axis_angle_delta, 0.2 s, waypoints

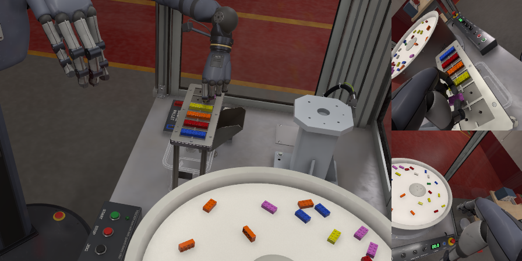R 611 -11 1380, 0 0 -100, 100 0 0, 96, tips 15 -12 123, 21 106 124, 4 106 125, -13 107 122, -28 104 102. L 408 491 981, -2 2 -100, -60 80 3, 4, tips 18 -33 107, 19 -59 108, 6 -45 62, -11 -44 55, -22 -42 50. Base. Camera 1146 -297 1721, -55 56 -62, 68 73 6

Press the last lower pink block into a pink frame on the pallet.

right position: 0.0 0.0 0.0
left position: 0.0 0.0 0.0; gripper: 0.0; thumb: 0.1 -1.0 -0.5; index: 0.1 0.9 -0.5; middle: 0.0 0.0 0.0; ring: 0.1 0.0 0.0; little: 0.1 0.0 0.0
base: 0.0 0.0 0.0
